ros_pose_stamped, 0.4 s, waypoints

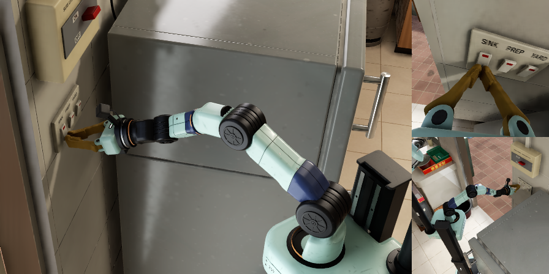R 357 -491 1304, 67 -67 -31, -70 -71 0, 0. Camera 750 572 2246, -44 -62 -64, -83 55 4
pose: {position: {x: 0.3568, y: -0.4910, z: 1.3039}, orientation: {x: 0.749, y: -0.309, z: 0.542, w: 0.223}}
gripper: {position: 0.0000}

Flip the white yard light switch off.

pose: {position: {x: 0.3460, y: -0.4868, z: 1.3057}, orientation: {x: 0.749, y: -0.312, z: 0.541, w: 0.224}}
